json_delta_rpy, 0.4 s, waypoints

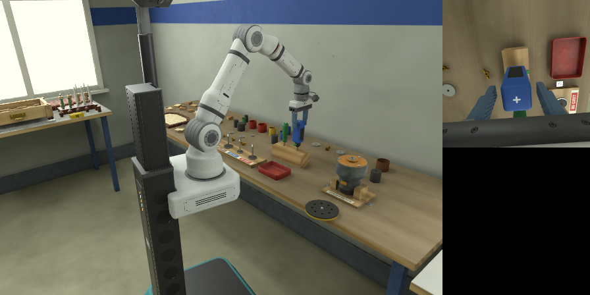R 602 78 971, 0 0 -100, -99 -17 0, 63. Base. Camera -399 -1061 1484, 41 82 -39, 89 -46 -4

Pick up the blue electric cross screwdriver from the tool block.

{"arm": {"position": {"x": 0.0, "y": -0.7, "z": -49.6}, "rotation": {"roll": 0.0, "pitch": 0.1, "yaw": 0.0}, "grip": 0.20}, "base": {"forward": 0.2, "left": 0.0, "turn_left": 0.0}}
